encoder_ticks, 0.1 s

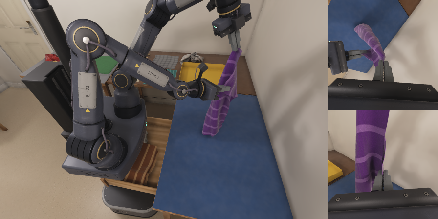R joints -79 47 -56 111 -7 -27 13, 546 91 1175, 87 42 -26, 48 -85 22, 2. L joints 2 31 55 57 -58 97 151, 552 143 1326, 40 4 -91, 80 47 37, 2. Torso joints 575. Base. Camera 381 -445 1589, -13 68 -72, 99 14 -5
1155,2584,1414,3316,1967,1746,2197,2,2066,2406,2675,2691,1383,3156,3767,2,575,0,0,2048

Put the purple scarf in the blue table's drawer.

1148,2570,1409,3324,1956,1754,2189,0,2072,2403,2681,2698,1384,3154,3717,3,575,0,0,2048
